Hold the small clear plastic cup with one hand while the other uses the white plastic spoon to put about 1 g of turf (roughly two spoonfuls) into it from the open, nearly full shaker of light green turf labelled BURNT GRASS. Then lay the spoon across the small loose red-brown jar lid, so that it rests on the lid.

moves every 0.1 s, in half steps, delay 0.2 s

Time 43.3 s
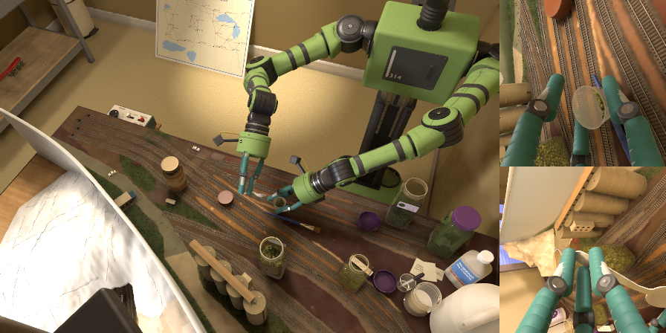C557 R482710369475555420440556557015e498710478 L506754381423564496537549579041e613695402

R442584528540518486500 L500512498
R442584530540516486500
R444584530540516486500
R444584530540516486500
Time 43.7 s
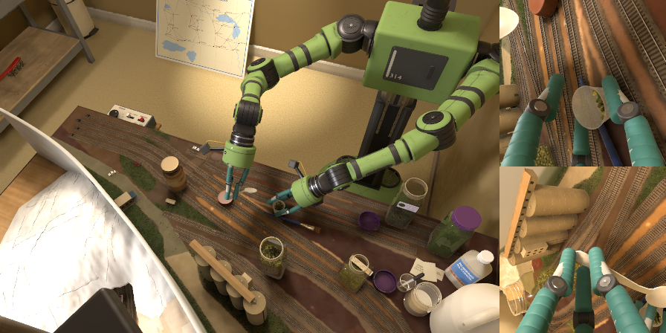C557 R472725374474575439452544576015e499708473 L505759381423564496536548580041e612700403

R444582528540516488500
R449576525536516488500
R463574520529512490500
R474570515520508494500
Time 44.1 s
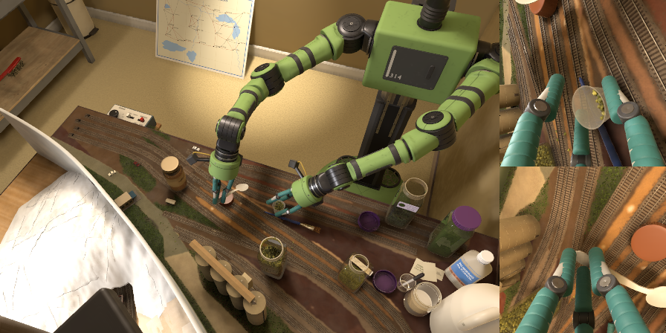C557 R462740380476590462463527589015e503706463 L505759381423564496536548580041e612700403

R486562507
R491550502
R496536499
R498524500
